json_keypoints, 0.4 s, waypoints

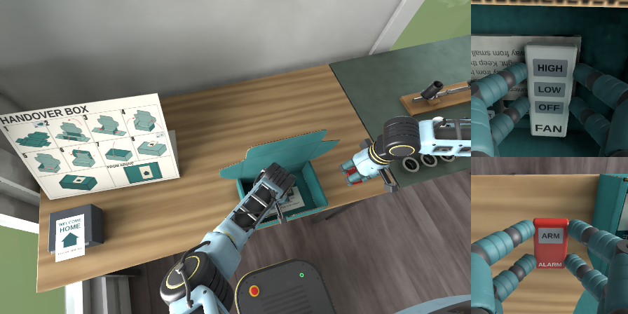R 385 -207 920, 0 0 -100, 1 100 0, 26, tips 19 -20 130, 19 23 130, -19 22 131, -19 -21 130. L 408 37 807, 4 -4 -100, 1 100 -4, 37, tips 19 27 131, 19 -26 131, -19 -27 131, -19 26 131. Base. Camera 231 214 1607, 40 -14 -91, -28 -96 2
{"right": {"points": [385.8, -206.6, 1040.2, 385.2, -229.8, 920.2, 385.5, -183.5, 920.2], "thumb": [18.6, -19.8, 130.2], "index": [18.6, 22.7, 130.4], "middle": [-18.6, 21.9, 130.5], "ring": [-18.6, -20.9, 130.4]}, "left": {"points": [403.5, 42.5, 926.4, 408.0, 65.5, 805.3, 407.5, 8.8, 807.8], "thumb": [18.5, 26.8, 130.5], "index": [18.6, -26.1, 130.6], "middle": [-18.6, -26.5, 130.8], "ring": [-18.6, 26.3, 130.9]}, "base": [0.0, 0.0, 0.000]}

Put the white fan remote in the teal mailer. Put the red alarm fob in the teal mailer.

{"right": {"points": [385.1, -189.6, 1039.1, 385.1, -204.5, 919.0, 385.3, -173.2, 919.2], "thumb": [18.6, -8.2, 126.1], "index": [18.6, 4.4, 123.9], "middle": [-18.6, 3.6, 123.9], "ring": [-18.6, -4.8, 125.2]}, "left": {"points": [403.2, 34.0, 973.3, 407.4, 63.7, 851.9, 407.0, -6.3, 855.0], "thumb": [18.5, 34.7, 130.7], "index": [18.6, -34.2, 130.8], "middle": [-18.6, -33.6, 131.1], "ring": [-18.6, 34.4, 131.2]}, "base": [-0.1, 0.0, 0.000]}
